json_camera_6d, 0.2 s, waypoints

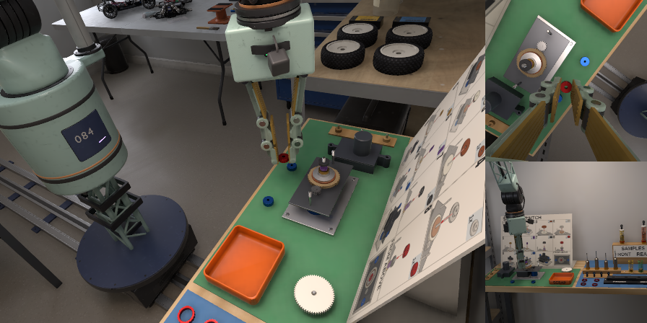R 76 -23 588, 17 75 64, -98 7 17, 19. Camera 475, -15 -75 -65
{"arm": {"position": [0.076, -0.023, 0.588], "rotation": [-0.081, 0.653, -0.753, -0.983, 0.073, 0.169], "gripper": 0.019}}

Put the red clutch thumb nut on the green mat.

{"arm": {"position": [0.071, -0.002, 0.613], "rotation": [-0.081, 0.662, -0.746, -0.985, 0.062, 0.162], "gripper": 0.000}}
